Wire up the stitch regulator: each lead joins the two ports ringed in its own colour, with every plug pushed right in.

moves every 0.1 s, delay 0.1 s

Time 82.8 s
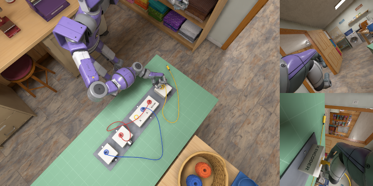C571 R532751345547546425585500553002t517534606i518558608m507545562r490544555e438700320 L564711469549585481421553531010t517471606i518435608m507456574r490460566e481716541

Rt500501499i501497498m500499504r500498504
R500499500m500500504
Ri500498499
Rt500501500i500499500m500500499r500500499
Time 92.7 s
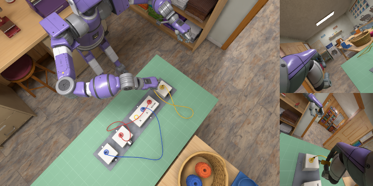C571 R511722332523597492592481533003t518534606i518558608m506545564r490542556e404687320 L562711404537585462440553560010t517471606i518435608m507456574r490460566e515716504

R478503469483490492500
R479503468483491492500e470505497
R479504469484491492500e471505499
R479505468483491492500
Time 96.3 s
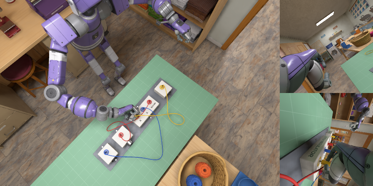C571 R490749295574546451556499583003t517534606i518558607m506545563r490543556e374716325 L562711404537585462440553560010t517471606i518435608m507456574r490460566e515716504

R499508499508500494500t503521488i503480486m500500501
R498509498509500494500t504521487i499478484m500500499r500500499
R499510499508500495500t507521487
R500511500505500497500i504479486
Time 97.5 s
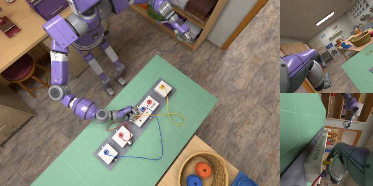C571 R490752295578544456555483582000t513536605i519557607m506545563r490543556e376723329 L562711405537585462440553560010t517471606i518435608m507456574r490460566e515716504

R501500501493499505500t505507497i502491496
R501499501492500506500t504505498i501493497
R501499501492500506500t502504498i498495497
Rt502503499i499496498m500499501r500499501
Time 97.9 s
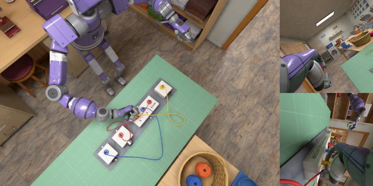C571 R490752295575545453556494583002t516534606i520557608m506546562r490544555e375718326 L562711404537585462440553560010t517471606i518435608m507456574r490460566e515716504

R500499500498500501500t501502499i500497499m500499502r500498502
Rm500499504r500498503
Rm500499504r500499504
Rt500502499i500498499r500499502
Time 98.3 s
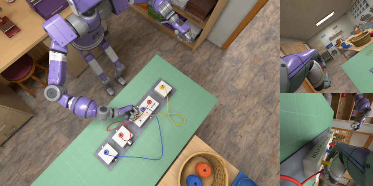C571 R489752295574545451556500583003t516533607i519558608m506545564r490542557e374716325 L562711404537585462440553560010t517471606i518435608m507456574r490460566e515716504

Rt500501500i500499500m500500499r500500499
R500500500500499500500t500499500i500501500r500501497
R500500501501499501500t500499500i500501500
R499500501502500502500t500498499i500502499m500500498
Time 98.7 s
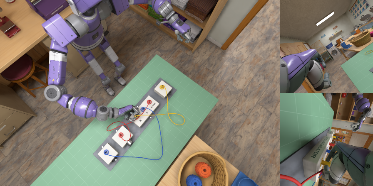C571 R489751295574545451555500583004t516533607i518558609m506544565r490542557e374716325 L562711404537585462440553560010t517471606i518435608m507456574r490460566e515716504

R496499504504500505500t500497500i500503500
R491497507506500509500t500494500i499507500m500500501r500499502
R481490513508500513500t500491501i499510500m500499505r500499505
R474482517509501514500t500494500m500499507r500499505
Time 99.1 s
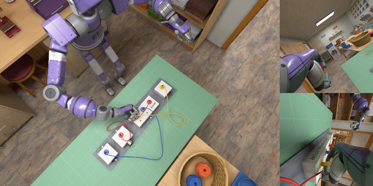C571 R488751297571553454555499583009t516529607i518562608m506544564r490543556e374713324 L562711404537585462440553560010t517471606i518435608m507456574r490460566e515716504

R479474513507507509500t500498499i499505499m500499507r500499506
R489470507504514504500m500500505r500499505e485471497
R496467504501517501500m500501503r500499504
R497465503501518500500m500501502
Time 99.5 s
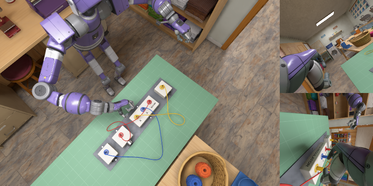C571 R479742302559566453563500578018t516524607i517570607m506543572r490541564e367701322 L562711404537585462440553560010t517471606i518435608m507456574r490460566e515716504

R497467503501518500500
R497467503501519500500
R497466502500519500500
R497469502500517500500
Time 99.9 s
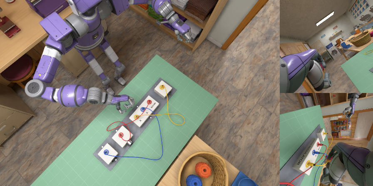C571 R477728303545566439581500559018t516524606i517570607m506544574r490540566e364694322 L562711404537585462440553560010t517471606i518435608m507456574r490460566e515716504

R498480501500511499500
R499493500
R500500500500501500500
R500500500
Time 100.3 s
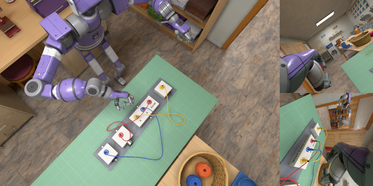C571 R476719303534566433589499545018t516524606i517570607m506544574r490540566e365692321 L562711404537585462440553560010t517471606i518435608m507456574r490460566e515716504

hold
hold
hold
hold
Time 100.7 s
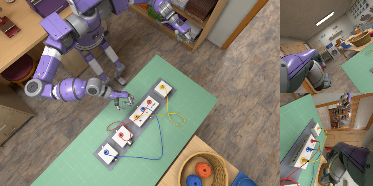C571 R476719303534566433589499545018t516524606i517570607m506544574r490540566e365692321 L562711404537585462440553560010t517471606i518435608m507456574r490460566e515716504

hold
hold
hold
hold
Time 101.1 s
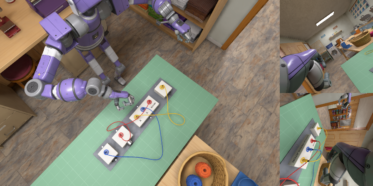C571 R476719303534566433589499545018t516524606i517570607m506544574r490540566e365692321 L562711404537585462440553560010t517471606i518435608m507456574r490460566e515716504

hold
hold
hold
hold
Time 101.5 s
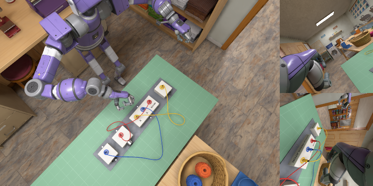C571 R476719303534566433589499545018t516524606i517570607m506544574r490540566e365692321 L562711404537585462440553560010t517471606i518435608m507456574r490460566e515716504

done
